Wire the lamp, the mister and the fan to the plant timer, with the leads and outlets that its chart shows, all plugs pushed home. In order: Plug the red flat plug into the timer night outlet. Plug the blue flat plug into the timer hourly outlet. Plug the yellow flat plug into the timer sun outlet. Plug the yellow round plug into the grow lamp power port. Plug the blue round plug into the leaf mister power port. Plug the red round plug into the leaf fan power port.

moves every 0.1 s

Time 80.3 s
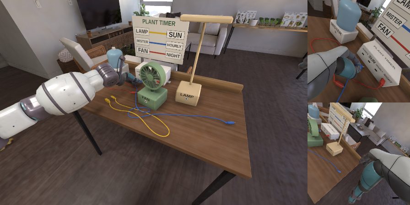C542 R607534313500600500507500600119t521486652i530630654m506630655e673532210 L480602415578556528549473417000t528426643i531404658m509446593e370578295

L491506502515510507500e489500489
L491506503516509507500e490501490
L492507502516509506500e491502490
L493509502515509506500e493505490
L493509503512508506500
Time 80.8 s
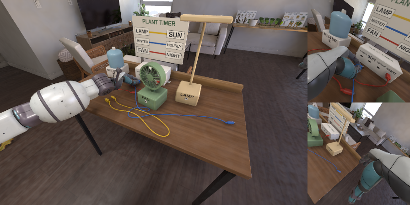C542 R607534313500600500507500600119t521486652i530630654m506630655e673532210 L476606416575558530535504406000t528426643i531404658m509446593e365579290

R500500500 L494511503509506504500
L496510502506503502500
L499509500
hold
hold
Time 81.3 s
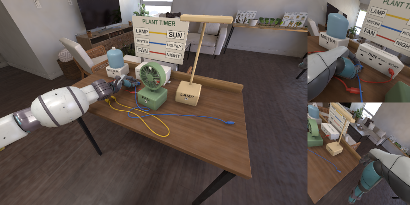C542 R607534313500600500507500600119t521486652i530630654m506630655e673532210 L474610416575559532529514405000t528426643i531403658m509446593e364581288

hold
L500502500
L500503501
hold
L500501500
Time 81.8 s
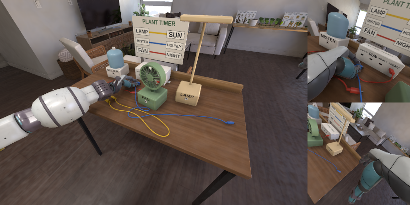C542 R607534313500600500507500600119t521486652i530630654m506630655e673532210 L474611417575558532529514405000t527426643i531403658m509446593e365582288

hold
hold
hold
hold
hold
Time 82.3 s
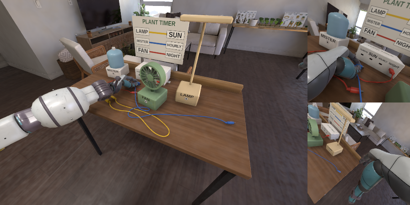C542 R607534313500600500507500600119t521486652i530630654m506630655e673532210 L474611417575558532529514405000t528426643i531404658m509446593e364582288

hold
Lt495520509i500497500
Lt493530512i500496500
Lt493533511i500496500
Lt491534508i500498500
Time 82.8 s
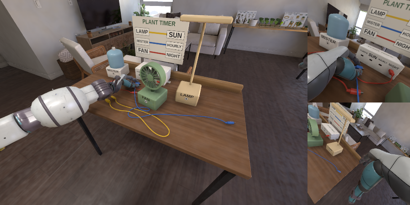C542 R607534313500600500507500600119t521486652i530630654m506630655e673532210 L474609417575558532529514406000t527443651i531400658m509446593e364581288

Lt490525505i500501500
Lt490511502i500502500
Lt490494498i500502500
Lt490493498
hold
